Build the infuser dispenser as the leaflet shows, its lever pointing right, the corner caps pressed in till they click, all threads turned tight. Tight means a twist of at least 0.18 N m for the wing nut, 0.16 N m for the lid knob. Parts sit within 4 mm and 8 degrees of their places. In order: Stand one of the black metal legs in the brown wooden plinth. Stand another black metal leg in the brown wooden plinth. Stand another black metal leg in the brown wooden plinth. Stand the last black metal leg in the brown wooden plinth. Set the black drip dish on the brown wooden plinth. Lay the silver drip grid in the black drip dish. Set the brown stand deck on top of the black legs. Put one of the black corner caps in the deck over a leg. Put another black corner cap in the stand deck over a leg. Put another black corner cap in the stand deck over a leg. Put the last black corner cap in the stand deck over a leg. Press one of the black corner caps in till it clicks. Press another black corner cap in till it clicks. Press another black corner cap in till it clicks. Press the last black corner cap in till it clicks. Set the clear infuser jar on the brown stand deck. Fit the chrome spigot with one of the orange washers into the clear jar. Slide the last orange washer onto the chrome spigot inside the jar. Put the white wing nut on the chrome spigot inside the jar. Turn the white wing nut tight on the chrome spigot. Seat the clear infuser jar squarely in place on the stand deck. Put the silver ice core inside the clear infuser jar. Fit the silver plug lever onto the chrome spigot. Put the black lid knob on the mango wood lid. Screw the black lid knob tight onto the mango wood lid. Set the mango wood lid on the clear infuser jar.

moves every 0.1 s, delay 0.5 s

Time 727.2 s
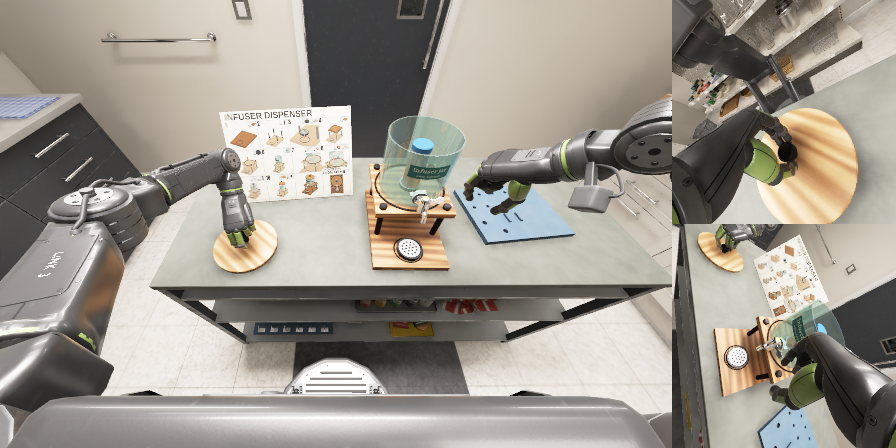C552 R570581330512599512430500572022t515522624i515572626m507544574r490540566l478539560e629550251 L427638349500600499475501597032t515478624i524431626m506430626r490459556l478458551e406567307 E500552

L499500499501445500500r500500504l500500502e460501473
L500499499500444500500r500499503
L501499499500444500500r500500502
L501498500501444500500l501500502e462494461
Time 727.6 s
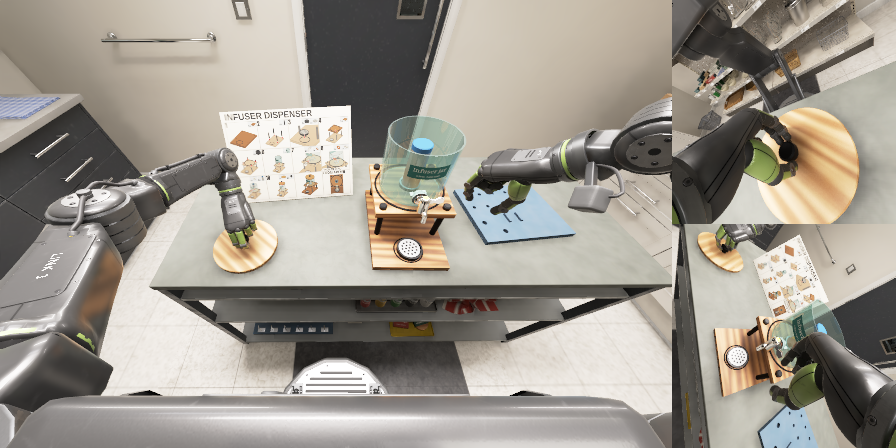C552 R570581330512599512430500572022t515522624i515572626m507544574r490540566l478539560e628550250 L427638349500600499452501588033t515477624i524430625m506429626r490460561l478460556e402568305 E500552

L500499500501444499500
L501498500501449499500e474487468
L501499499500458499500l500501501
L501499499500465500500e489486486
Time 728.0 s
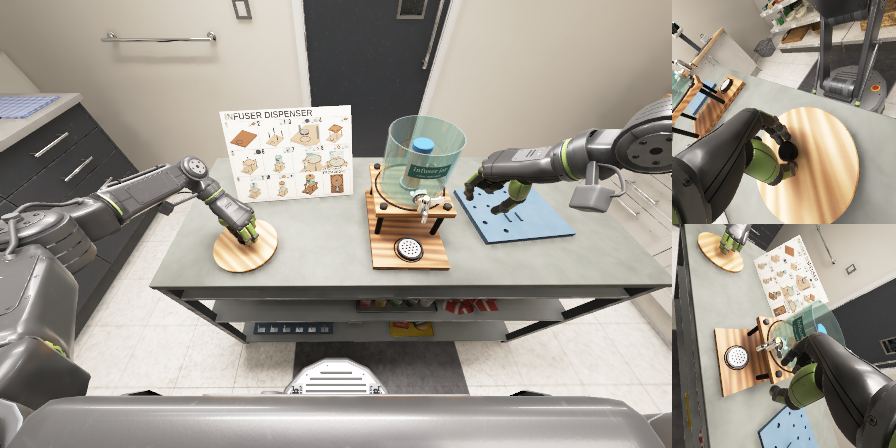C552 R571581330512599512430500572022t515522624i515572626m507544574r490540566l478539560e629550251 L427638350499600499403499526033t515477624i524429626m506429626r490459565l478460558e385568292 E500552

L500500499500467500500
L500499499501469500500
L501499499500472500500
L501498499500473500500t501499500e497506493
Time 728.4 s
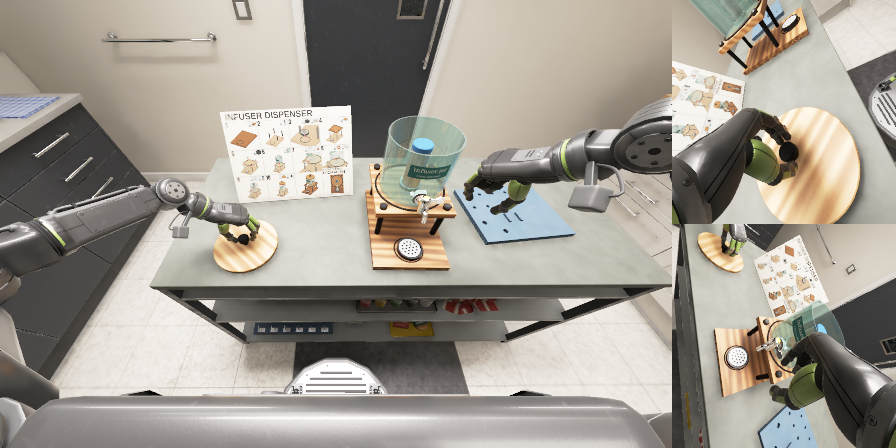C552 R571581330512599512430500572022t515522624i515572626m507544574r490540566l478539560e629550251 L427637351500600499411500455034t515478624i524429626m506429626r490460566l479461559e374563279 E500552

L500498500500471500500
L499499500500467500500t501498500
L499499501500465500500t500499500
L499499501500461501500
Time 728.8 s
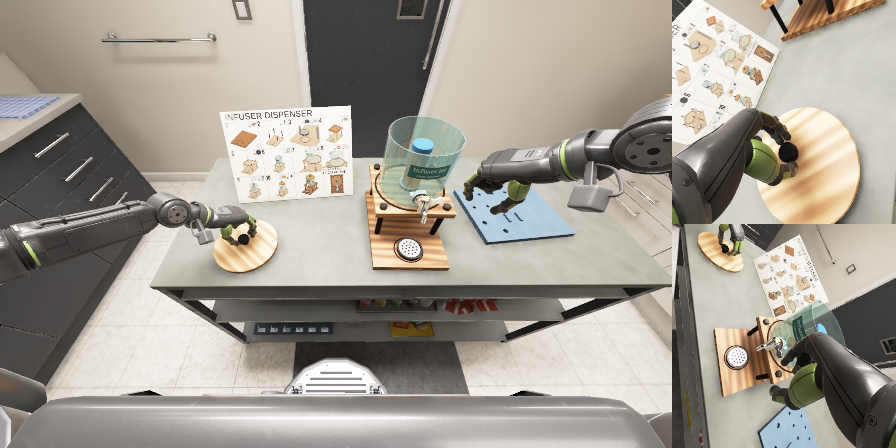C552 R571581330512599512430500572022t515522624i515572626m507544574r490540566l478539560e629550251 L427638351500600499443499418034t514478624i524429626m506429626r490460566l478461560e371559275 E500552

L498498501500454501500
L498498500501447501500
L498499500501444501500
L499499500500447501500
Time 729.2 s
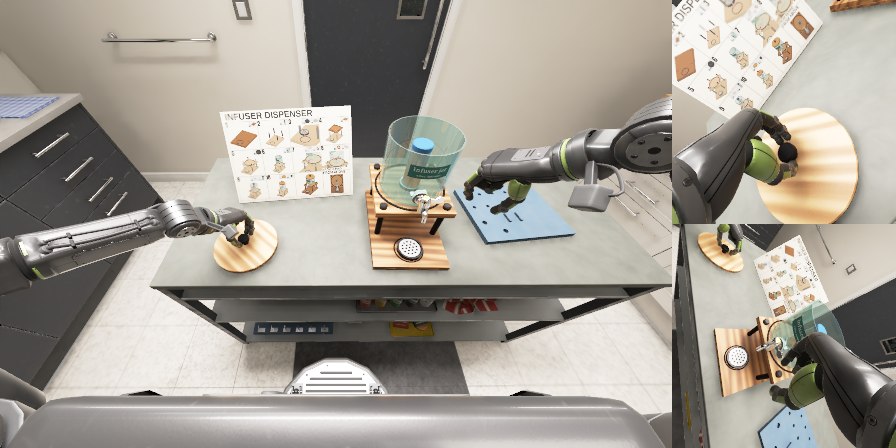C552 R571581330512599512430500572022t515522624i515572626m507544574r490540566l478539560e629550251 L427638351501600499481499402033t515477625i524429626m506429626r490460566l479461560e372564274 E500552

L499499499500457501500e527513527
L499499498499471501500
L499499499499485501500t501498500
hold
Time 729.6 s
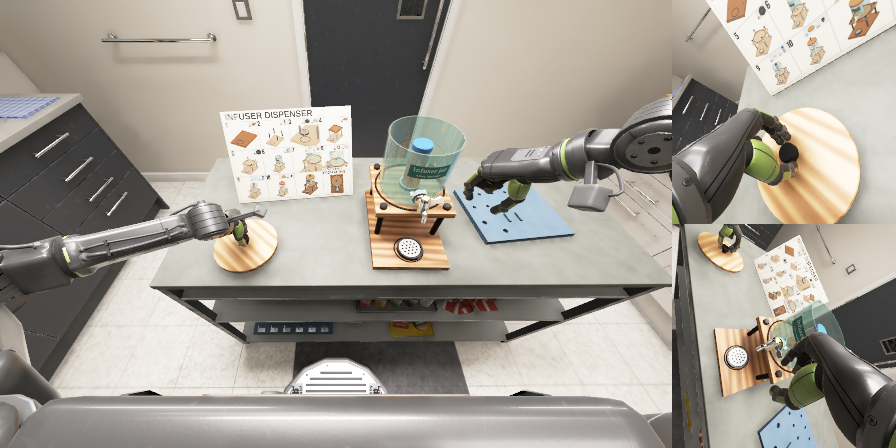C552 R571581330512599512430500572022t515522624i515572626m507544574r490540566l478539560e629550251 L426637351501600500552499414035t514479625i524429626m506429626r490460566l479461560e379571283 E500552

Lt501497499
hold
Lt501497499
hold
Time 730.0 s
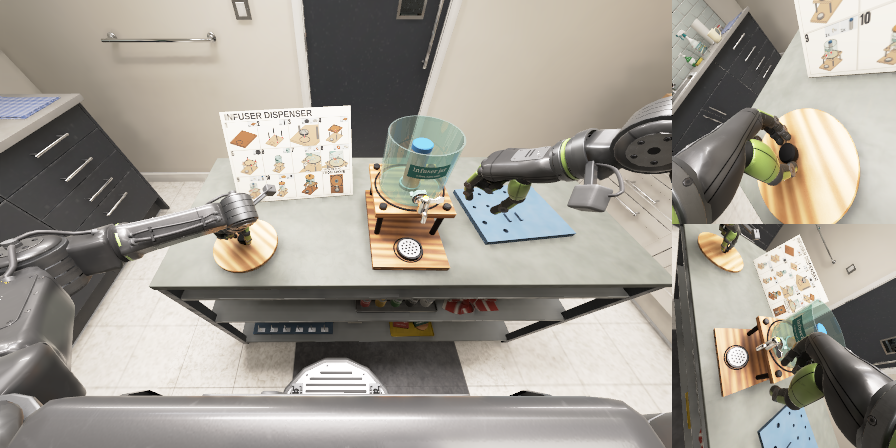C552 R570581330512599512430500572022t515522624i515572626m507544574r490540566l478539560e628550251 L426637351500600500584500446034t514478625i524429626m506429626r490460566l479461560e387575290 E500552

L499499500t501497500
L499499501
hold
hold
Lt501498500i500503500m500504500
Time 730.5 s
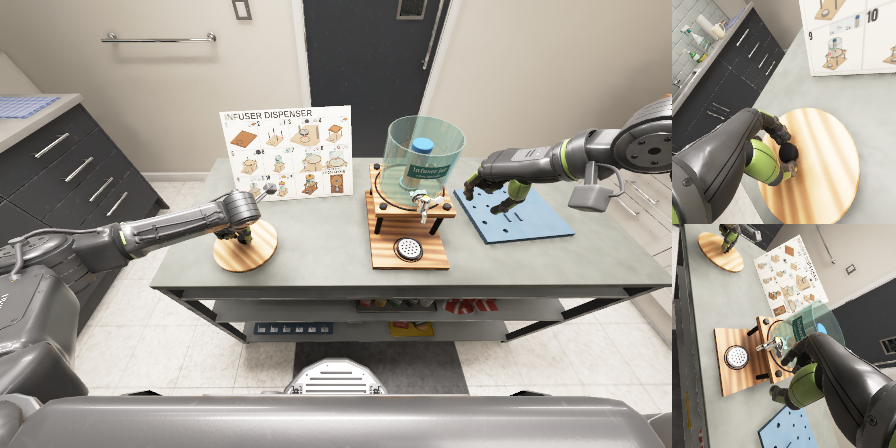C552 R570581330512599512430500572022t515522624i515572626m507544574r490540566l478539560e628550251 L426637351500600499584500446034t515477624i524429626m506429626r490460566l479461560e387576291 E500552

Lt501500500i500505500m500506500
Lt500501500i500506500m500506500
Lt499500500i500506500m500506500
Li500506500m500504499
Lt500498500i500501500m500502499
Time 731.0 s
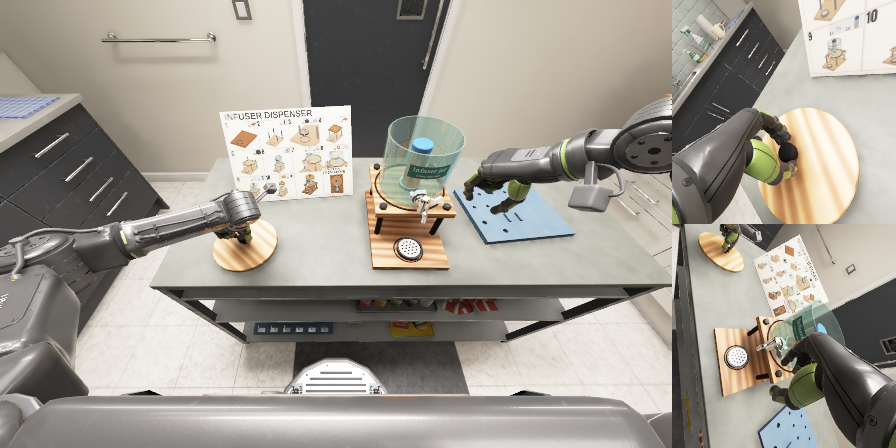C552 R570581330512599512430500572022t515522624i515572626m507544574r490540566l478539560e628550251 L426637351500600499584500446033t515477624i524429626m506429626r490460566l479461560e387576291 E500552

Lt501489498i499504499m500505498r500500499l500500499
Lt502481495i498507497m499508496r500500497l501500497
Lt502477493i498510496m499511495
L500500499500516499500t502479494i498511496r500500497l501499497
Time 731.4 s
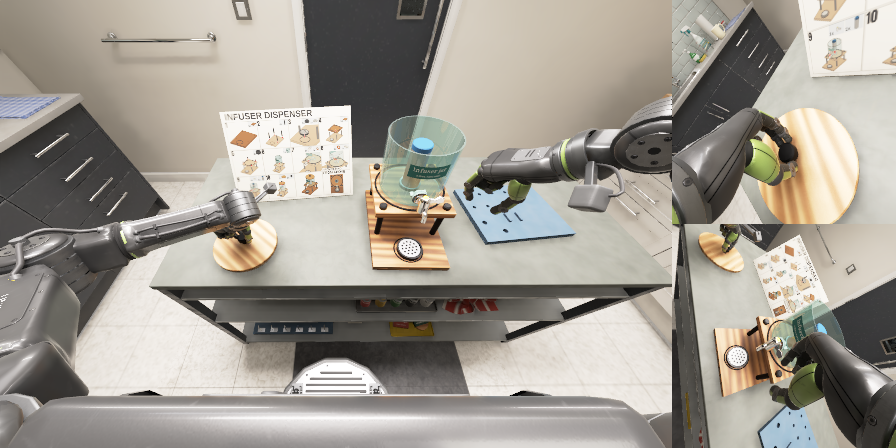C552 R570581330512599512430500572022t515522624i515572626m507544574r490540566l478539560e629550251 L426637351500600500584500446027t515478625i524436626m506435626r490460566l479461560e387575291 E500552

L500500499500538499500t501483496i499510498m500510497r500500497l501499497
L500500498500552499500t501485497i499508498m500509497e470482471
L501500498500555499500t500483496i499509498r500500497l500500498
L501500498500553499500t500481495i498510497m500510496l500500498
L502500498500550499500t500479494i498511497m500511496r500499497l500500498e483482479
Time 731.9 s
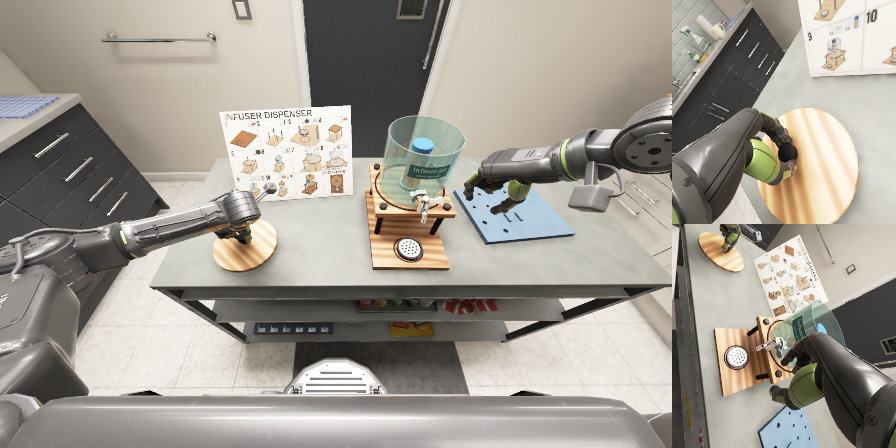C552 R570581330512599512430500572022t515522624i515572626m507544574r490540566l478539560e628550251 L426638351500600499579499439024t515475624i523437625m506436625r490460563l479461557e385575289 E500552

L501501498500545499500i498511496m500512496l500499498
L501501498500537499500r500499498e494486494
L501500498500531499500t501478494r500499498l500499499
L501500498500529499500
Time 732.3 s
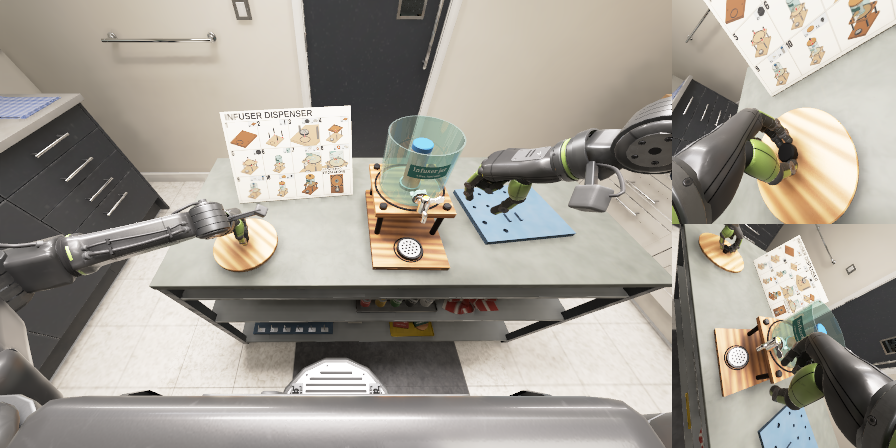C552 R571581330512599512430500572022t515522624i515572626m507544574r490540566l478539560e629550251 L427637352500600499506499400024t516475624i524437626m506436625r490460559l479460553e374568278 E500552

L500500499500528499500
L500500499500528499500t500480495i499509497m500510496r499499499l500499499
L500501499500528500500t500478494i499510497m500511496e505500509
L500500499500528500500
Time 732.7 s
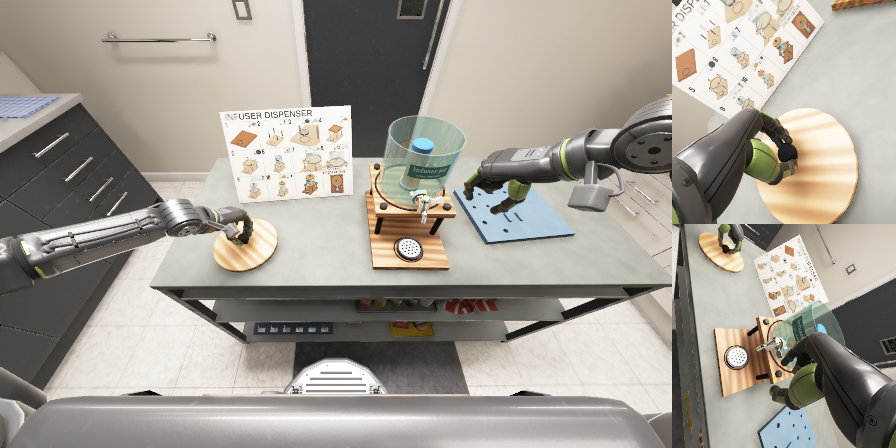C552 R571581330512599512430500572022t515522624i515572626m507544574r490540566l478539560e629550251 L427637351500600499459499409024t515476624i524437625m506436626r490459557l479459552e371562274 E500552

L500500499500531500500r500499500
L500500499500539499500
L500500499501545499500
L500500499501551499500e527510534
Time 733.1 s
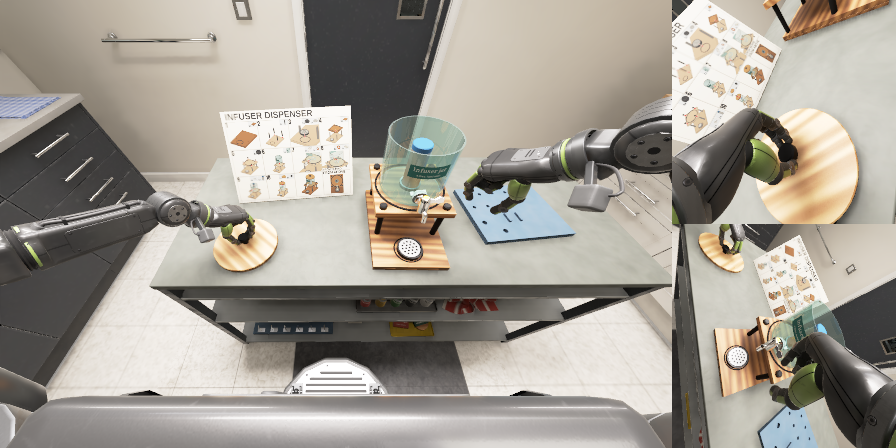C552 R570581330512599512430500572022t515522624i515572626m507544574r490540566l478539560e629550251 L427637351500600499426500433024t516476624i524438625m506437626r490458556l478458551e372560277 E500552

L500500499500555500500
L499500499500557500500
L499500499500556500500e544503538
L499500499500556500500
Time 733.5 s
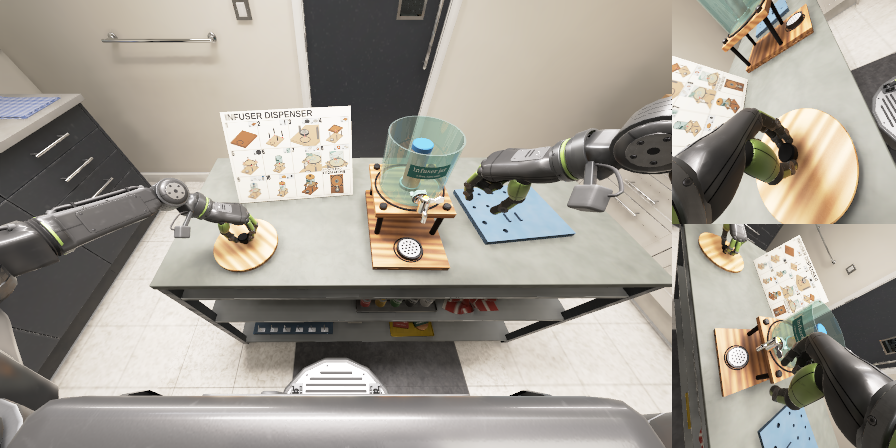C552 R571581330512599512430500572022t515522624i515572626m507544574r490540566l478539560e629550251 L427638351500600500402500481024t516476624i524438625m506437626r490457556l478458551e377565283 E500552

L499500499500555501500
L499499498499545501500
L499499499499533501500
L499499499500518501500
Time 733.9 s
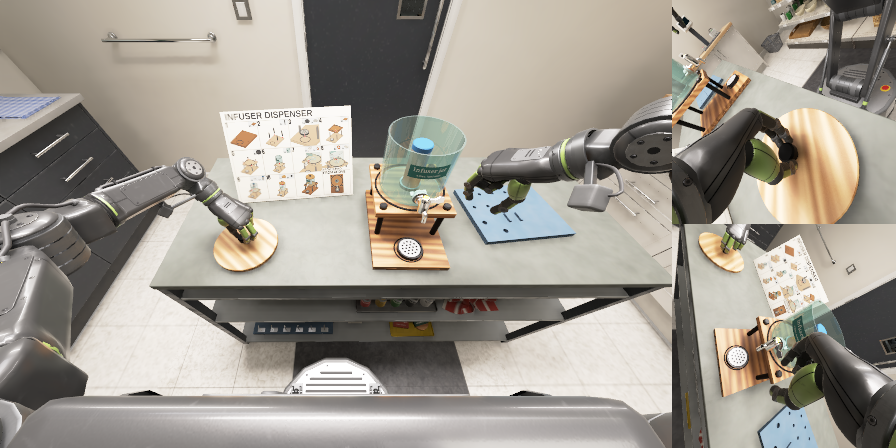C552 R570581330512599512430500572022t515522624i515572626m507544574r490540566l478539560e629550251 L427638350501600500418501557024t516476624i525437625m506436626r490457556l478458551e393568299 E500552

L499499498500507501500
hold
Lt499478493
Lt499483496i498508498m500508497
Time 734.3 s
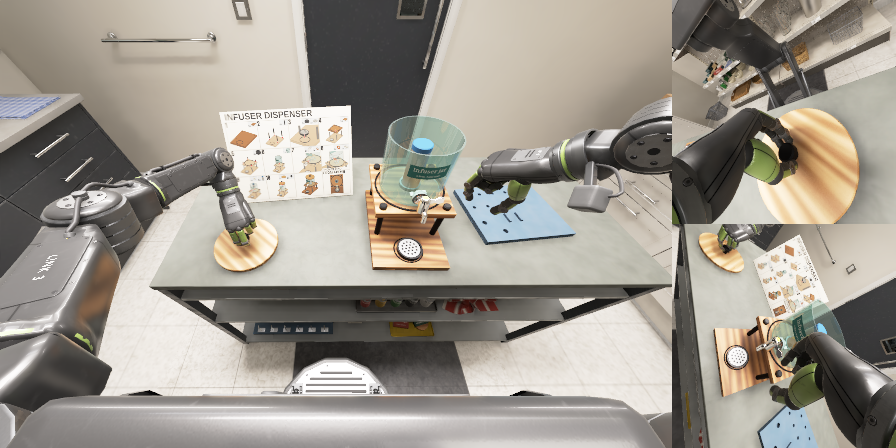C552 R570581330512599512430500572022t515522624i515572626m507544574r490540566l478539560e628550251 L427638350501600500469501595024t516475624i525437625m506436626r490457556l478458551e406568307 E500552

Lt500494499i499503499m500503499
Lt501501500i500499500m500499500
Lt501503500i500497500m500497500
Lt500505500i500495500m500495500
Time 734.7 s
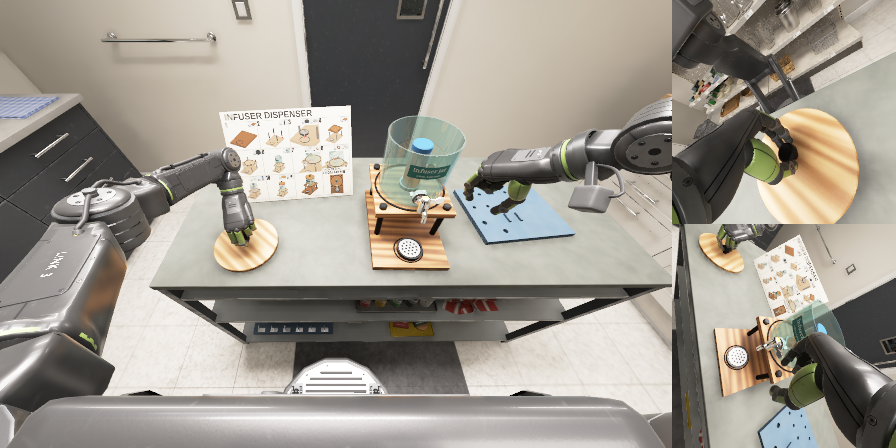C552 R570581330512599512430500572022t515522624i515572626m507544574r490540566l478539560e628550251 L427638350501600500475501597024t515476624i524438625m506436626r490457556l478458551e406567307 E500552

hold
Lt500501500i500495500m500495500r500501501l500501501
Lt500497500r500500503
L499499499500496500500m500499499r500501504l501502505e501497502
L500499499500477500500r500501503l501501504
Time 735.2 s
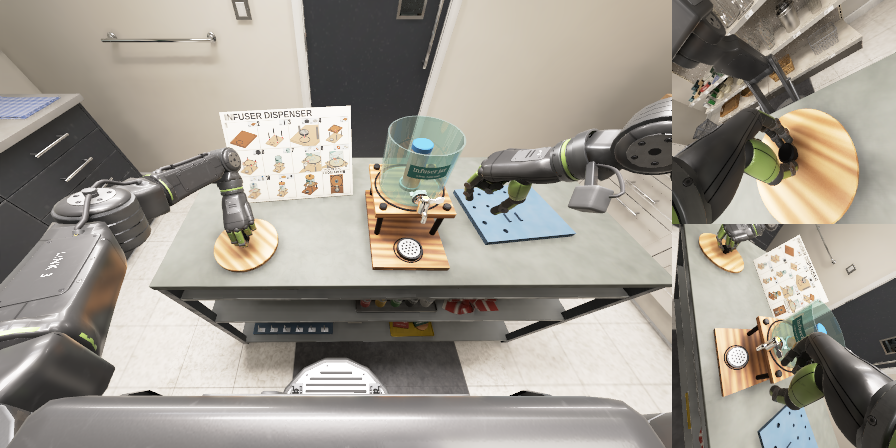C552 R570581330512599512430500572022t515522624i515572626m507544574r490540566l478539560e628550251 L427638350501600499475501597029t516478625i524435626m506434626r490457556l478458551e406567307 E500552

L500499499501457501500r500502506l501502504
L500500499501447500500l500501504
L500499499500445500500r500501505l500501504e460500471
L500499499500444500500r500500502l500500502
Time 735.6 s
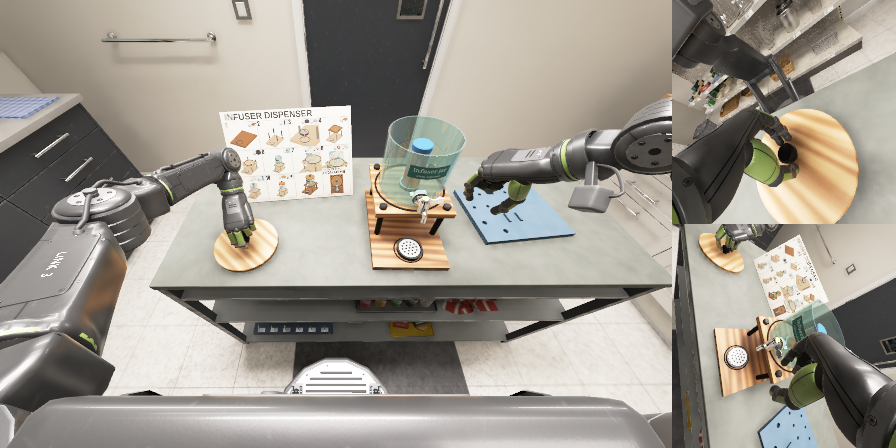C552 R570581330512599512430500572022t515522624i515572626m507544574r490540566l478539560e628550251 L427638350501600499473501596035t516479625i524430626m506429626r490457559l478459552e406567307 E500552

L501499500500443500500r500500501l501500501
L501499500501443499500t499499500e463491462
L500498500501445499500
L500498499501453499500
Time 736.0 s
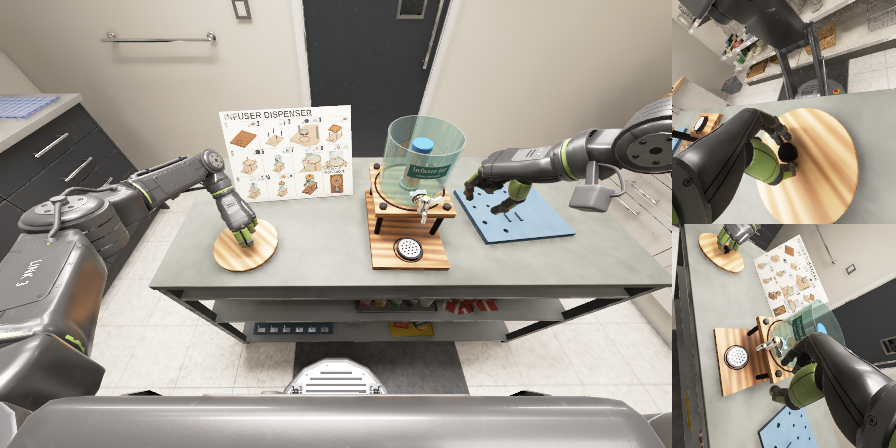C552 R570581330512599512430500572022t515522624i515572626m507544574r490540566l478539560e629550250 L427638350500600500424500564033t516478625i524430626m506429625r490459564l478461558e393567298 E500552

L501499499501462500500e486487482
L501499500500466500500
L500499500500468500500
L500499499500471500500
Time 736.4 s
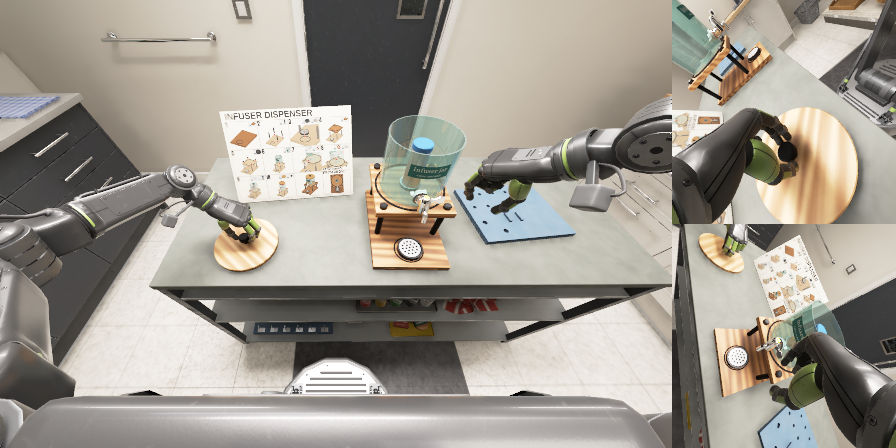C552 R571581330512599512430500572022t515522624i515572626m507544574r490540566l478539560e629550251 L427638351500600499401500487033t515477625i524430626m506429625r490459565l479461559e377564283 E500552

L501498498500473500500e497499495
L500498499500474500500
L499500499500471500500e498517492
L499499500500466500500
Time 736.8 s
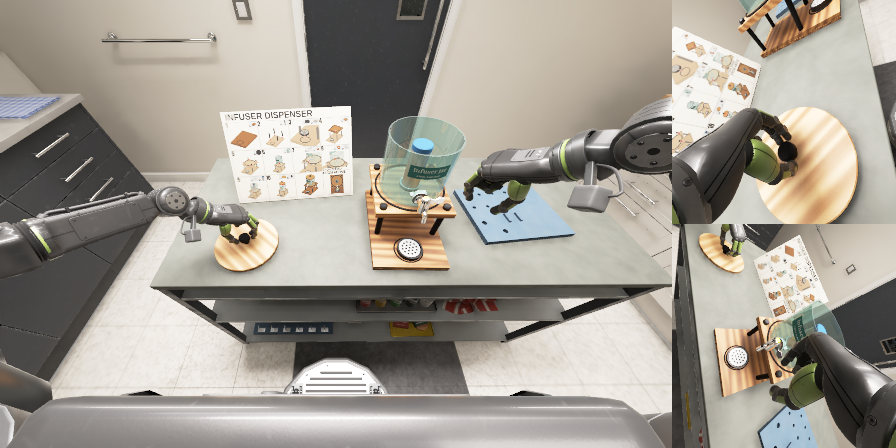C552 R571581330512599512430500572022t515522624i515572626m507544574r490540566l478539560e629550251 L427638351500600499423500436033t515477625i524430626m506429625r490459566l479461559e372559277 E500552

L498499501500462501500
L499498502501457501500
L499499501501450501500
L498499500500445501500
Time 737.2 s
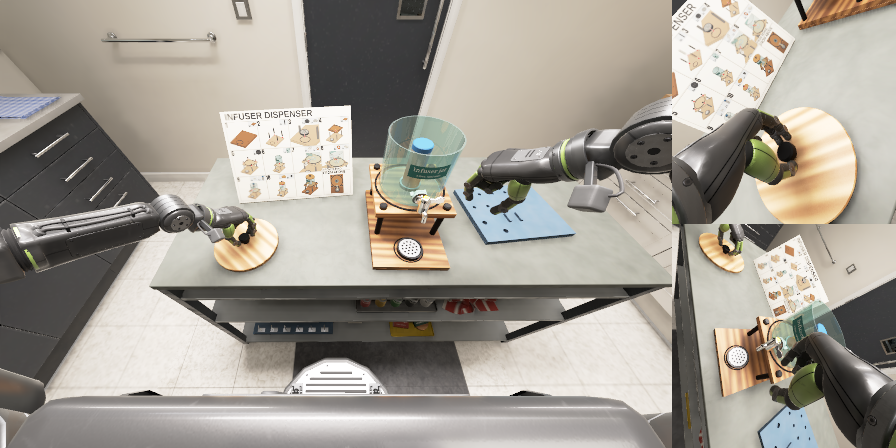C552 R571581330512599512430500572022t515522624i515572626m507544574r490540566l478539560e629550251 L427638351500600499454499411033t515477625i524430626m506429625r490459566l479461559e371561275 E500552

L498498500500444501500
L499498499500451501500
L499499499500462501500t501499500e524511523
L499500499500477501500
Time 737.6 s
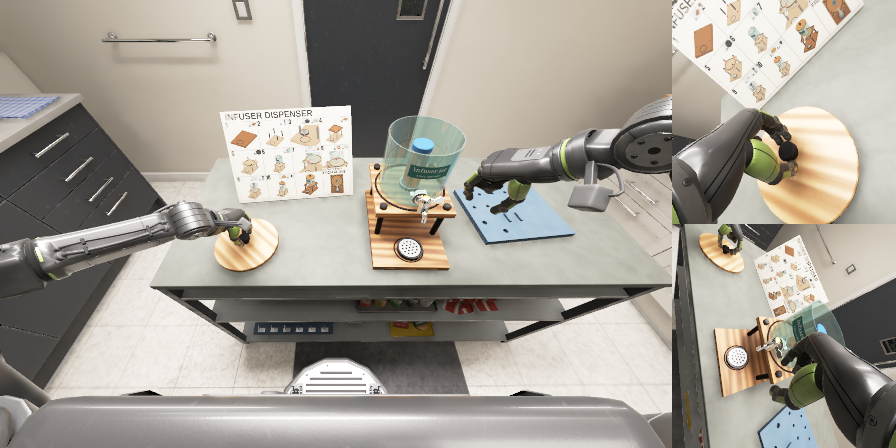C552 R571581330512599512430500572022t515522624i515572626m507544574r490540566l478539560e629550251 L427638351500600499512499401033t515477625i524430626m506429625r490459566l479461559e375568278 E500552

L499499499500490500500t502498499
hold
L499499499499500500500
Lt501497500
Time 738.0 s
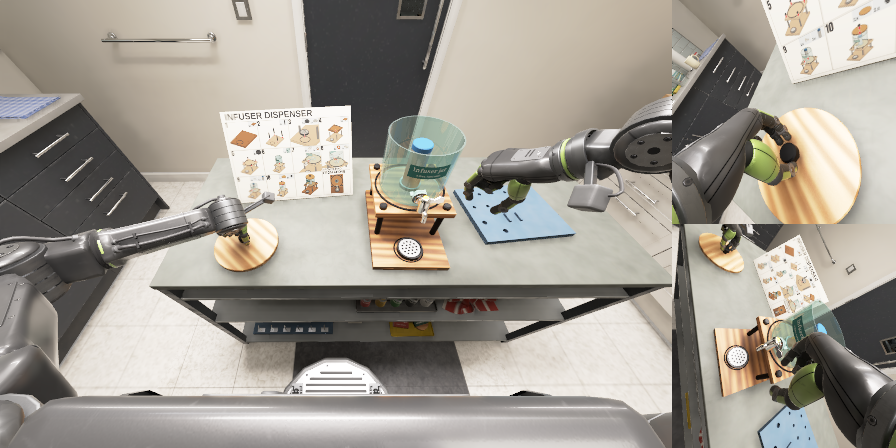C552 R570581330512599512430500572022t515522624i515572626m507544574r490540566l478539560e628550251 L426638351501600500576499435034t514478625i524430626m506429625r490459566l479461559e385575289 E500552

Lt500499500i499502500m500501500
Lt499500500i499506500m500505500
hold
Li500506500m500505500
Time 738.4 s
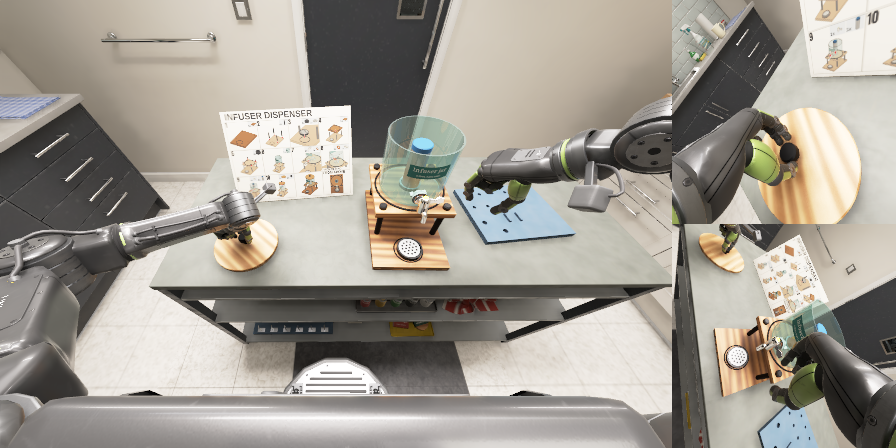C552 R570581330512599512430500572022t515522624i515572626m507544574r490540566l478539560e629550251 L426638351501600500585499447034t516478624i524430626m506429625r490459566l479461559e387576290 E500552

Li500506500m500505500
Li500506500m500505500
Li500501499m500505500
Li500502499m501500500
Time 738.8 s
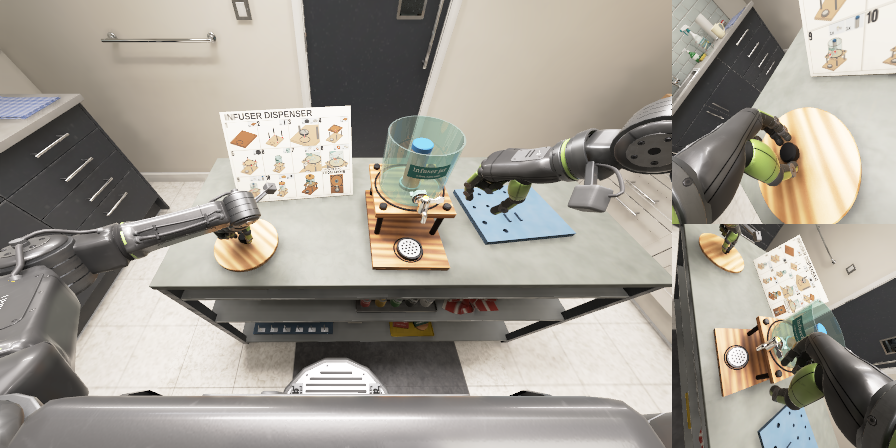C552 R570581330512599512430500572022t515522624i515572626m507544574r490540566l478539560e628550251 L426638351500600500584499447031t515479624i523433626m506432625r490459566l479461559e387576291 E500552

Lt501490498i499507498m500503498r500500499
Lt501482496i499511497m500506497r500500497l500500498
Lt501483497l501500497
L500500499500514500500m500507497r500500497
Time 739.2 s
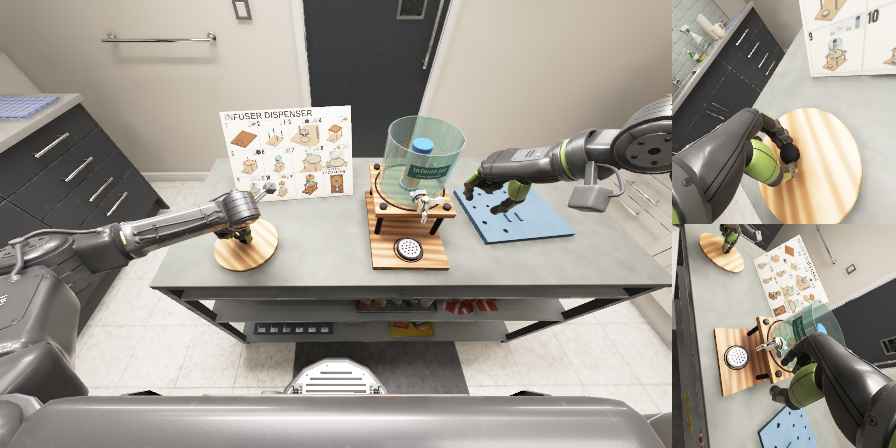C552 R570581330512599512430500572022t515522624i515572626m507544574r490540566l478539560e629550251 L426638351500600500585499447027t515480624i524437626m506438626r490459566l479461559e387576290 E500552

L501500499500536499500r500500497l501499497
L501500499500551499500e470482472
L501500498500555499500t502483496i497512497m499508497r500500497l500500498
L501500498500554499500t502481495i497513496m499509497r500500497l500500498
L501501498500550499500t502479494i497514495m499510496l500500498e482481478
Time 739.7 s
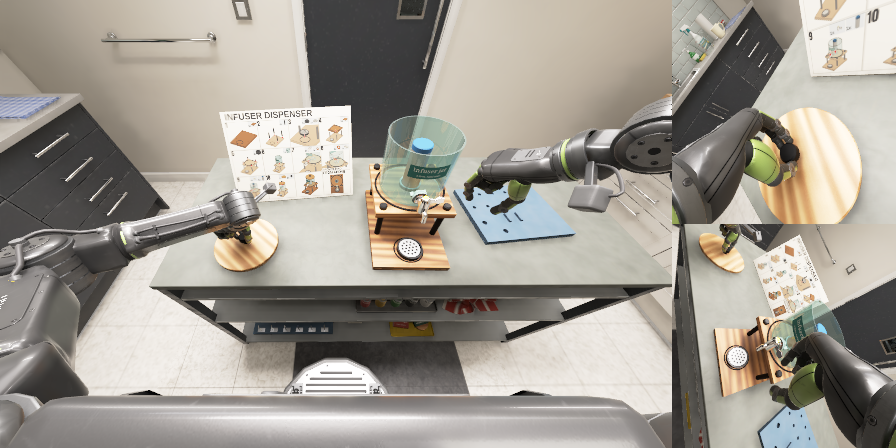C552 R570581330512599512430500572022t515522624i515572626m507544574r490540566l478539560e628550251 L426638351500600499580499440024t515477624i525438626m506438625r490460563l479461557e386575289 E500552

L501501498500545499500m500509496r500499498l500499498
L500501498500538499500r500499498
L500501498501531499500l500499499
L499501498500529499500e500490503
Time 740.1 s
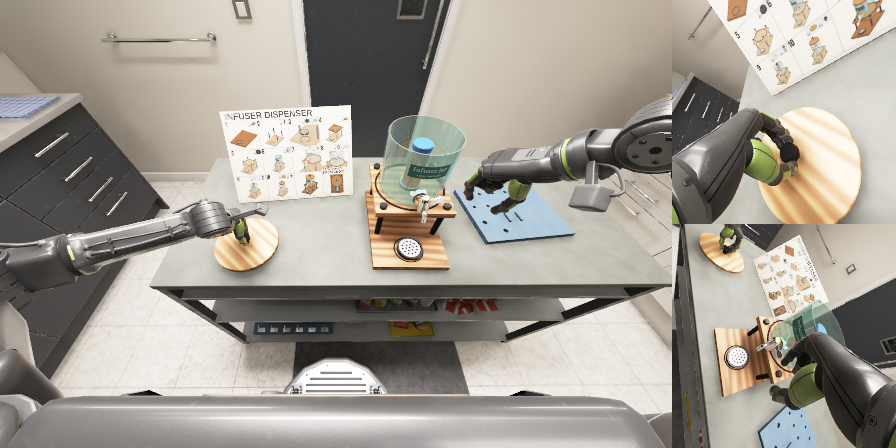C552 R571581330512599512430500572022t515522624i515572626m507544574r490540566l478539560e629550251 L427637352500600499516499401024t515477624i524438626m506438625r490460559l479461554e374568278 E500552

L499501498500528500500t503478494r499499499l500499499
L499501498500528500500
L499501498500528500500
L499501499500528500500e506503510
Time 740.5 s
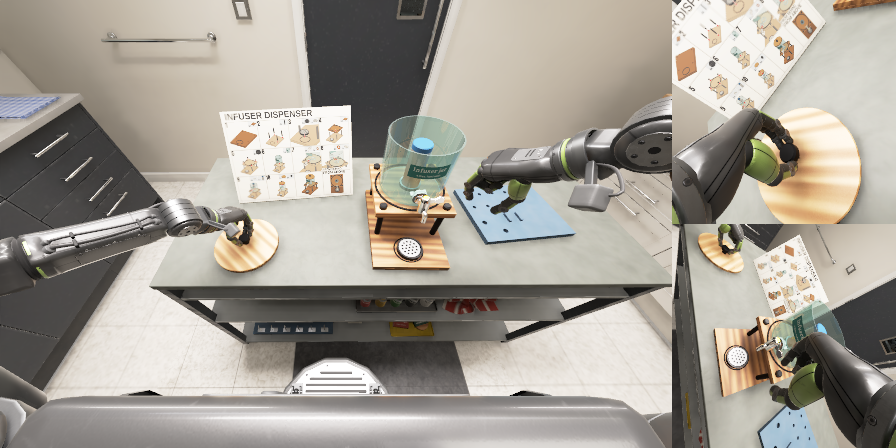C552 R570581330512599512430500572022t515522624i515572626m507544574r490540566l478539560e629550251 L427638351500600500455500411023t515477624i524438626m506439625r490459557l479460552e371562274 E500552

L498501498499530500500
L498500498499537500500
L499500498499545499500
L499500498500550499500
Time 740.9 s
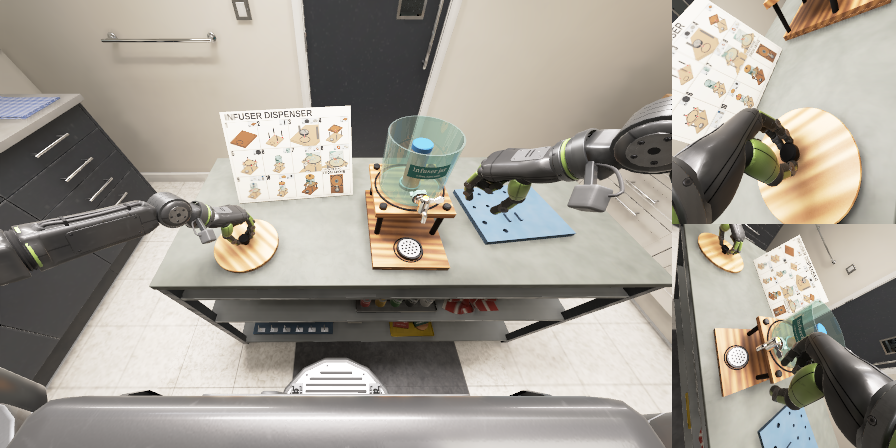C552 R570581330512599512430500572022t515522624i515572626m507544574r490540566l478539560e628550251 L427638351500600500426500432023t516477624i525438626m506439625r490458556l478459551e372561276 E500552

L499500499500554499500e534509538
L498500499500556500500
L498500499500556500500
L498500499499556500500e547501536
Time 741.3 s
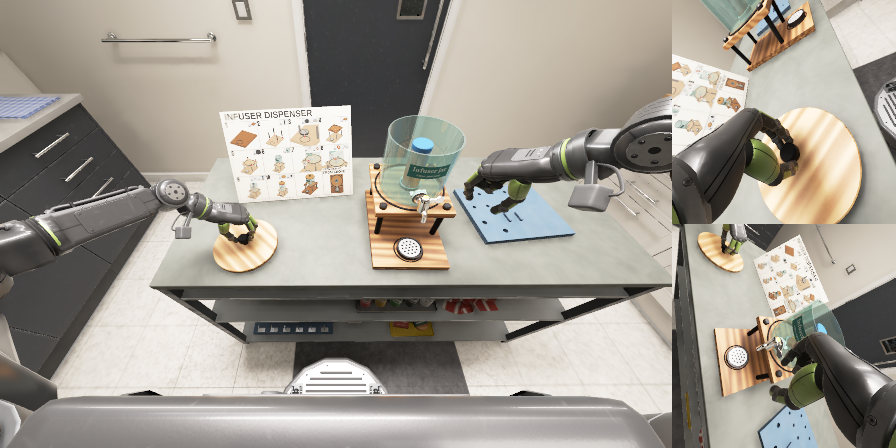C552 R570581330512599512430500572022t515522624i515572626m507544574r490540566l478539560e629550251 L427637351500600500402500480023t516477624i525438626m506439625r490458556l478459551e377565283 E500552

L498500499499555501500
L498499499500546501500t501479494r500499499l500499500
L498499499499534500500
L498500499499519501500
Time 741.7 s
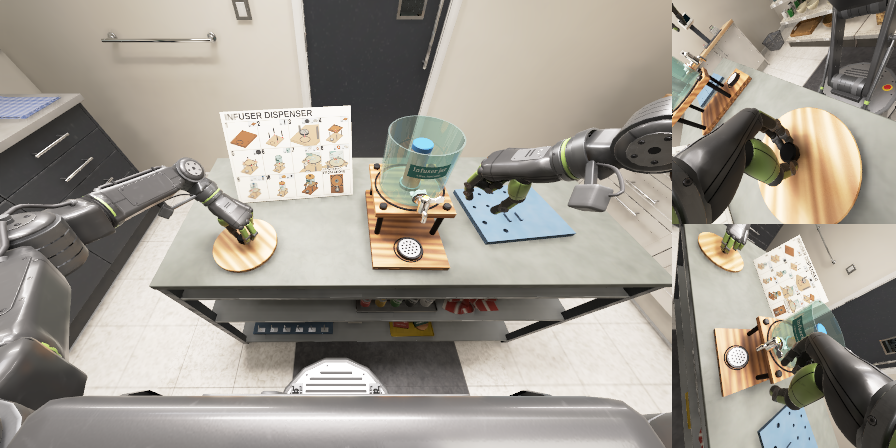C552 R570581330512599512430500572022t515522624i515572626m507544574r490540566l478539560e628550251 L427638350501600501417500556023t516477624i525438626m506439625r490458556l478459551e392568298 E500552

L499499499500507501500
hold
Lt501482496i497513496m499508497
Lt500488498i498509498m500505499
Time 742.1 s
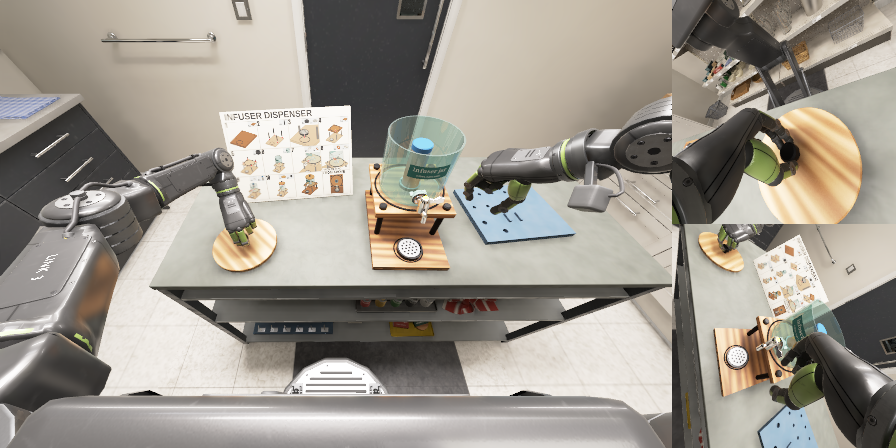C552 R570581330512599512430500572022t515522624i515572626m507544574r490540566l478539560e628550251 L427638350501600500473501596023t516477624i525438626m506439625r490457556l478458551e405567307 E500552

Lt500496499i499503499m500502499
Lt500501500i500499500m500499500
Lt500503500i500497500m500497500
L499500499t500504500i500496500m500496500
Lt500504500
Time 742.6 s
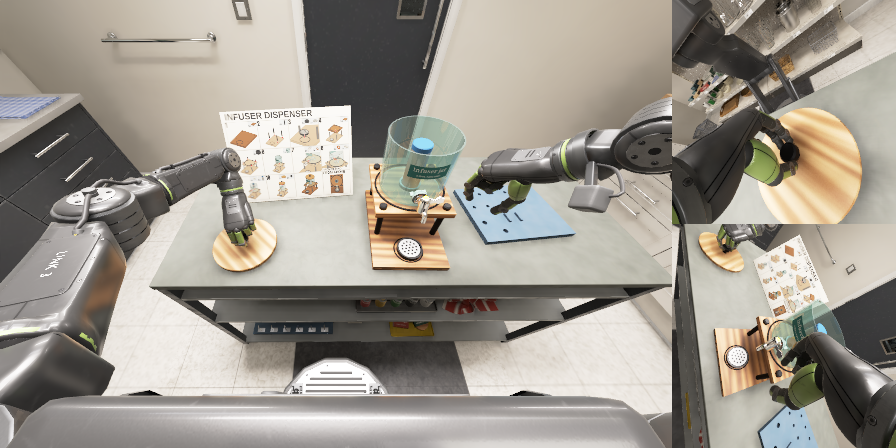C552 R570581330512599512430500572022t515522624i515572626m507544574r490540566l478539560e628550251 L427638350500600500475500597025t515477624i524437626m506438625r490457556l478458551e406567307 E500552

Lt500501500
Lt500497500i500495499m500496500r500502504l501502503
L499499499500498500500t500496500m500496500r500501503l501503505
L500499499500480500500i500497499r500502507l500501503e492499496
L501499499500458500500r500501504l501502503
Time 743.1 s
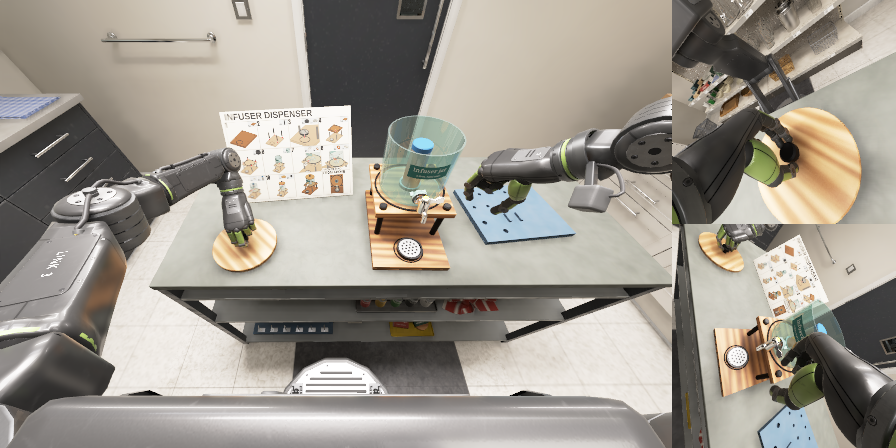C552 R570581330512599512430500572022t515522624i515572626m507544574r490540566l478539560e628550251 L427638350500600500475500597032t515481624i524433626m506434625r490457556l478458551e406567307 E500552

L500499499500447500500i499500500l501501503
L500499499500444500500t500499500r500500502e459500470
L500499498500444500500t500498500r500500502
L501499499500444500500r500500502l500500501
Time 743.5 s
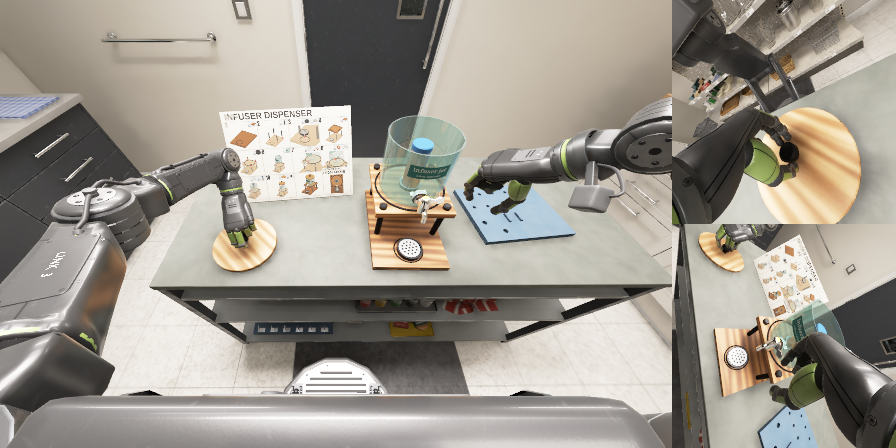C552 R570581330512599512430500572022t515522624i515572626m507544574r490540566l478539560e628550251 L427638350500600500464500593034t515478624i524429625m506430625r490459560l478460555e405567307 E500552

L501499499500443500500l500500501e462494460
L501498500501445500500t501497500r500500501
L501498499501452499500e477486473
L501499499501461499500
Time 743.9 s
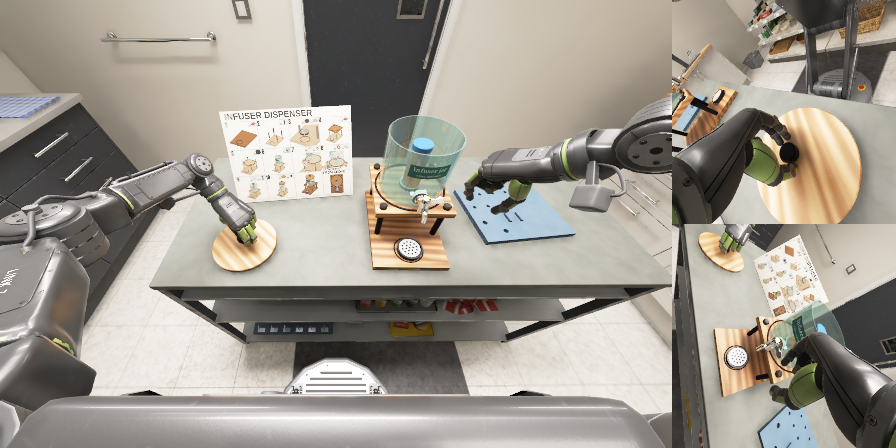C552 R571581330512599512430500572022t515522624i515572626m507544574r490540566l478539560e629550250 L427638350500600500408500540035t515479624i523429625m506430625r490460564l479461557e389567295 E500552

L501499499501465500500
L501499499500468500500
L501499499500471499500
L501499499500473500500t501498500
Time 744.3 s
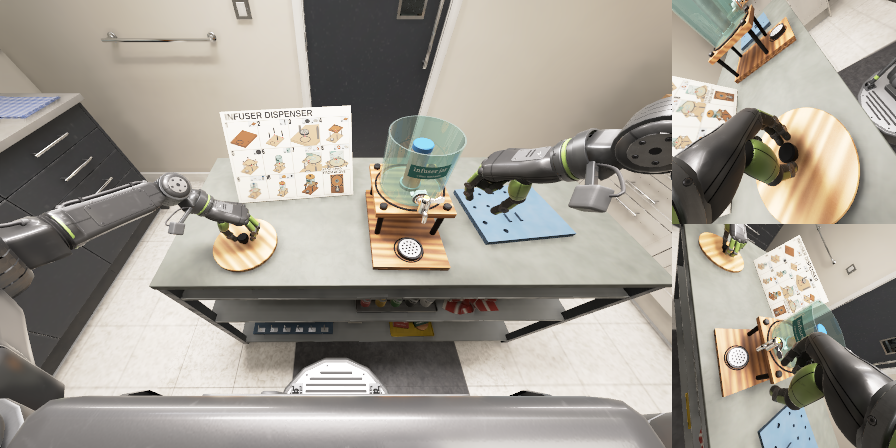C552 R571581330512599512430500572022t515522624i515572626m507544574r490540566l478539560e629550251 L427638351500600499407499464034t514478625i523429625m506430625r490460565l479461558e376563281 E500552

L501499499500473500500e498505495
L500498500500471500500e498516492
L499499500500467501500
L498499501500463501500
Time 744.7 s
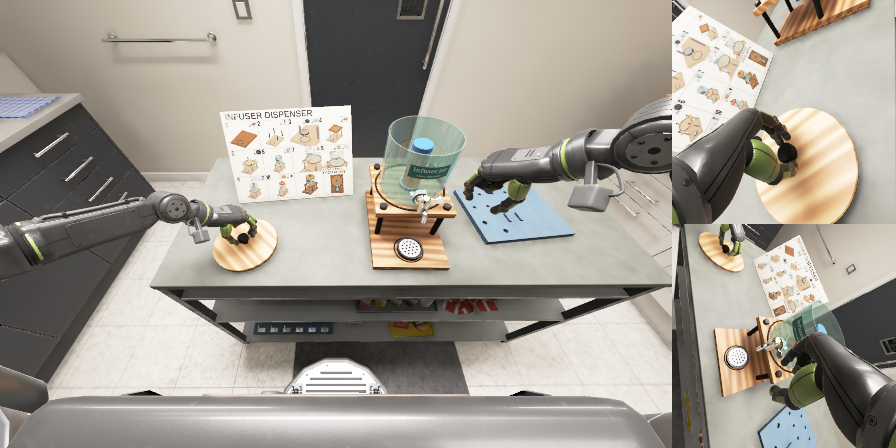C552 R571581330512599512430500572022t515522624i515572626m507544574r490540566l478539560e629550251 L427638351500600499433500425033t515478625i523429625m506430625r490460565l479461558e372558277 E500552

L499498501501457500500t500501500l500499501
L498498501501450501500
L498499501500446501500
L498499500500445501500
